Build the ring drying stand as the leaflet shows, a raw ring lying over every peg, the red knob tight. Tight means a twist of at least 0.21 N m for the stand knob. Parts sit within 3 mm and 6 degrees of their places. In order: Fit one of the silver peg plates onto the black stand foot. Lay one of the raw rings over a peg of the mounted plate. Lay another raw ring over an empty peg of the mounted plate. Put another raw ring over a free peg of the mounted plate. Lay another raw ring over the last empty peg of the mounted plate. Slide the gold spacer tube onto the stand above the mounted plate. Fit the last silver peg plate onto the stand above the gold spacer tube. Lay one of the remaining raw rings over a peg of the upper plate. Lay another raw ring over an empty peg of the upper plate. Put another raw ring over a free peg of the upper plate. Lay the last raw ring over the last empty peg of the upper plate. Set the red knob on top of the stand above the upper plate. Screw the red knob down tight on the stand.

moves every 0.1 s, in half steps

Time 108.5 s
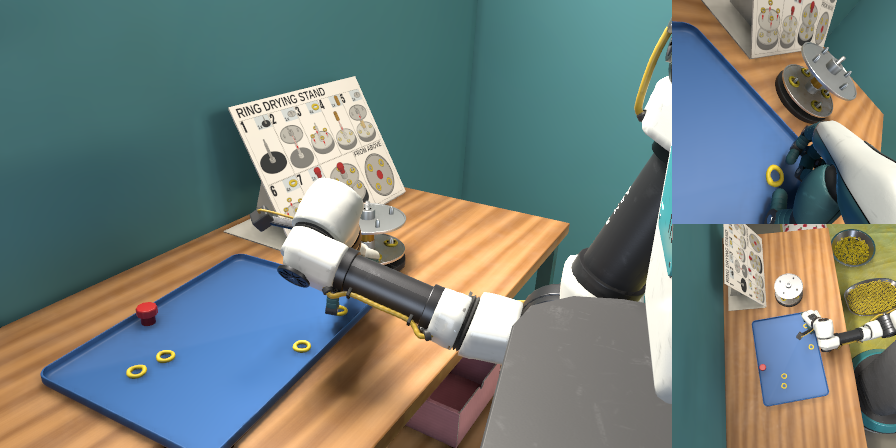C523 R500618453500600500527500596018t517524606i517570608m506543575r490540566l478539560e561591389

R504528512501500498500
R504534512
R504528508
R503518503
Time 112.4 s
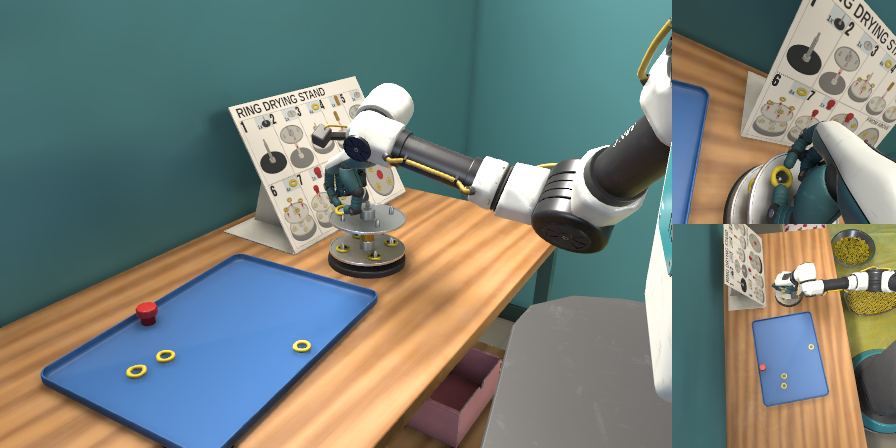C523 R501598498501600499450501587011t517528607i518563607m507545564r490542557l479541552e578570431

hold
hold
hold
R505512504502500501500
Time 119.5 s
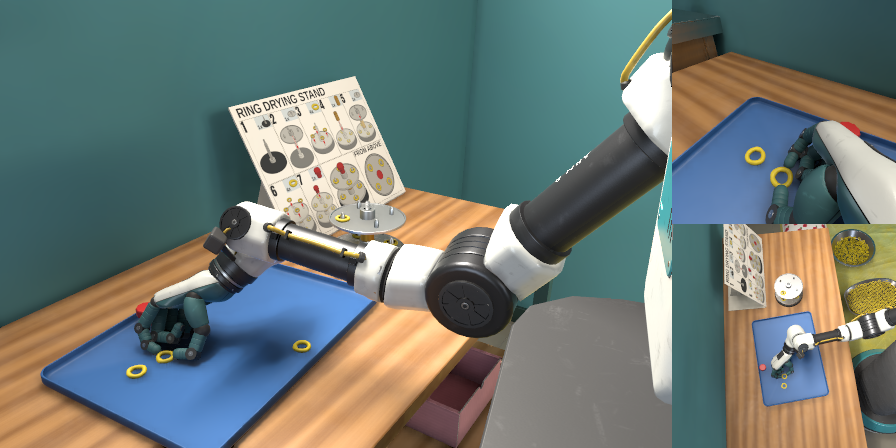C523 R439624424481583448406500535011t517528606i518564607m507543571r490540564l479539557e540579399

R522456521497502501500m500500497r500500497
R541444540499504502500t500501499i501497499m500500497l500500498
R558438557500506500500m500501498r500501498l500500498
R569440567
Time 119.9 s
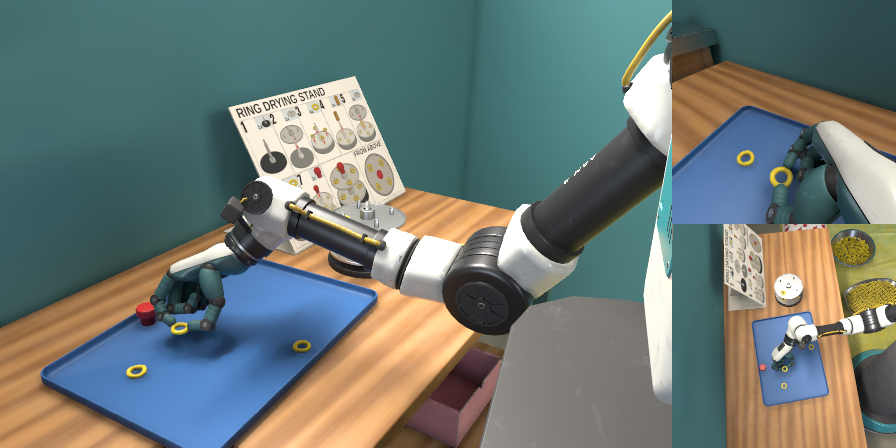C523 R446614430479583448407500537010t518528606i518564608m507543568r490540561l479540555e547581404

R574442573498504499500i500497499
R577444576
R579444577497504501500
R580446578499504502500
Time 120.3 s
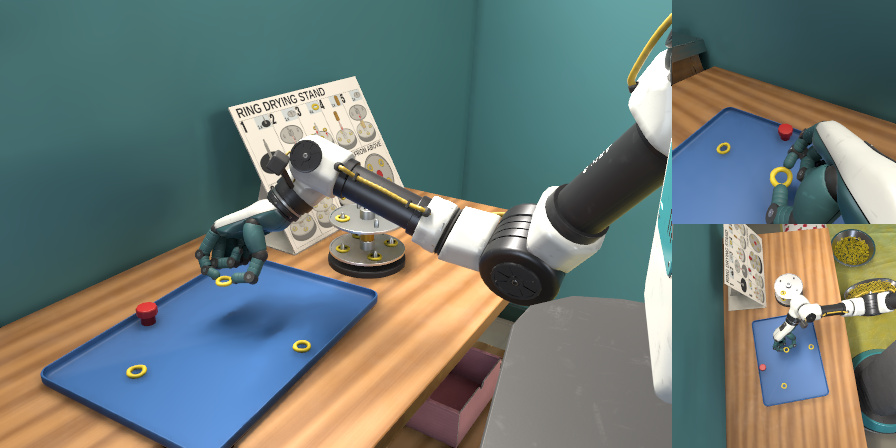C523 R460602444478583448408500539011t518528606i518564608m507544567r490541560l479540554e561578418

R580452578500504500500
R582456578500504500500l500500501
R584462581
R585470582498504499500
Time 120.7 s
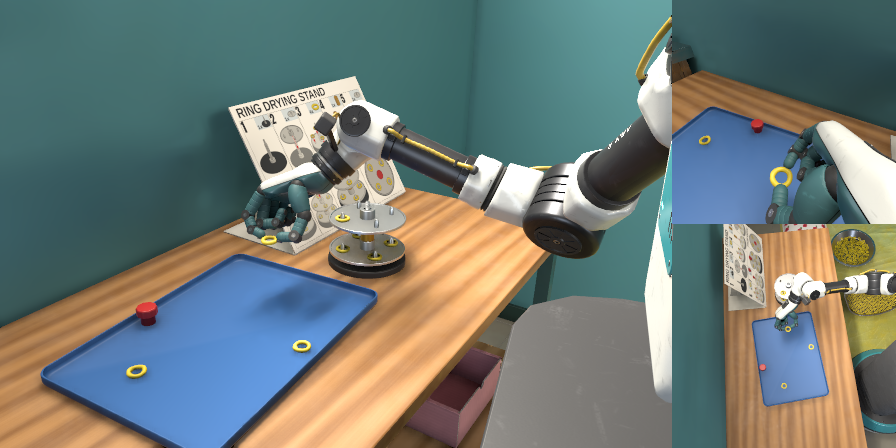C523 R475593459476583449409500542011t518528606i518564608m507544567r490541560l478540555e577569432

R587476584500504500500
R589484585500506500500
R590492587
R589500585497504501500
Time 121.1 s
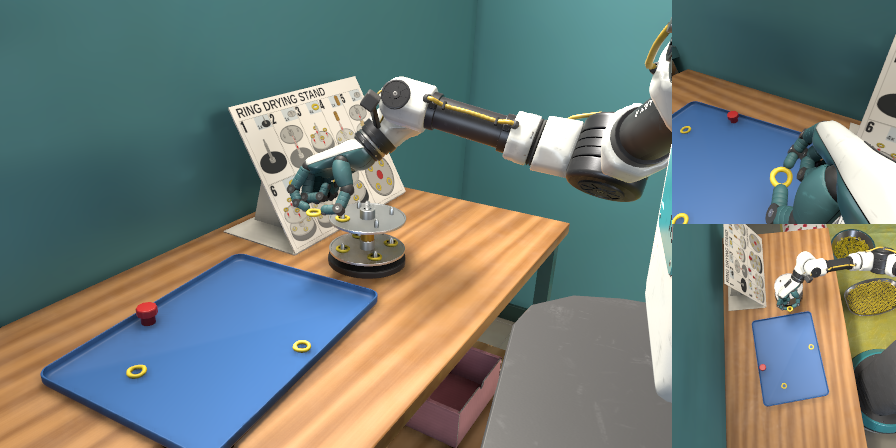C523 R492589475475583450411500545011t518528606i518564608m507544567r490541560l478540555e592555442

R589508585497504501500
R589514585500506500500
R589518585
R585518582500504500500
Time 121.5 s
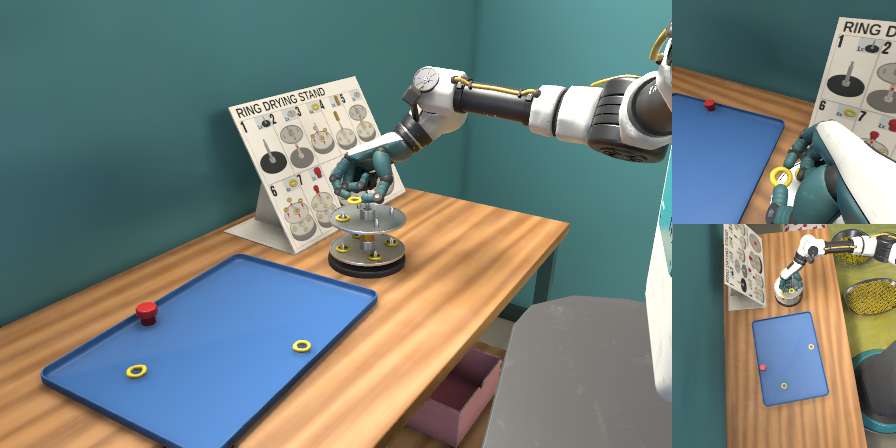C523 R508591491473583451412500548011t518528606i518564608m507544567r490541560l478540555e597545446

R576520574500504500500
R566520564500506500500
R551526548
R535530532
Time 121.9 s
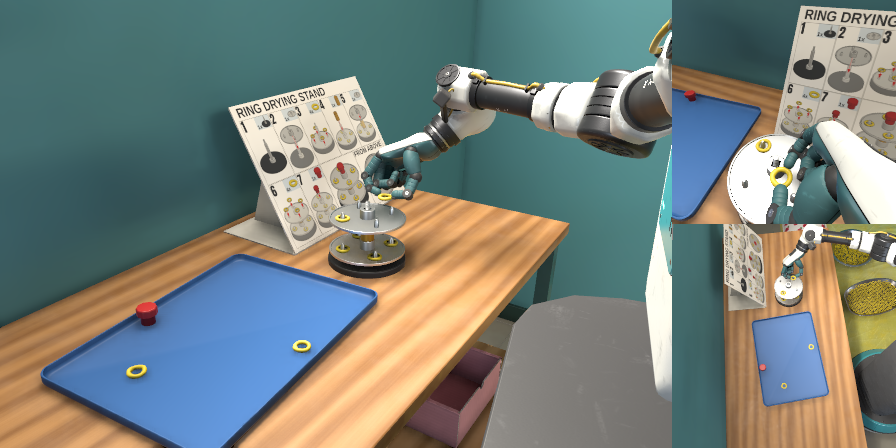C523 R521595503471582451414500550011t518528606i518564608m507544567r490541560l478540555e594544447

R519528518
hold
hold
R503504503
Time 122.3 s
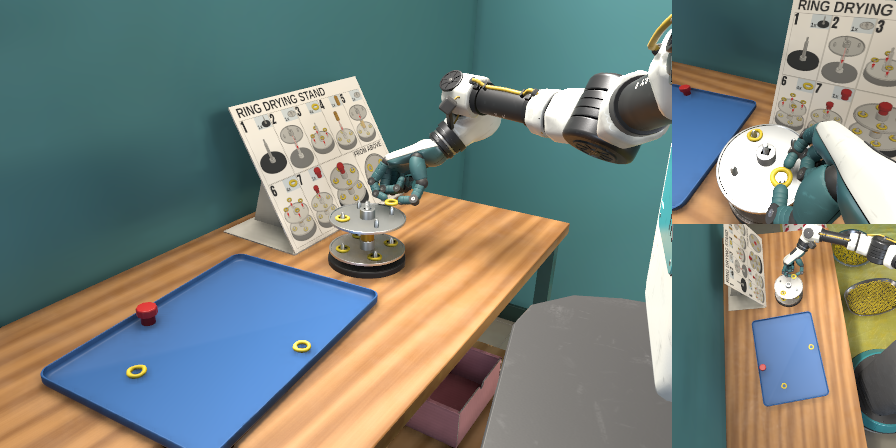C523 R523598505471582451414500550011t518528606i518564608m507544567r490541560l478540555e591545447

R503504503
hold
hold
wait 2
R503504503
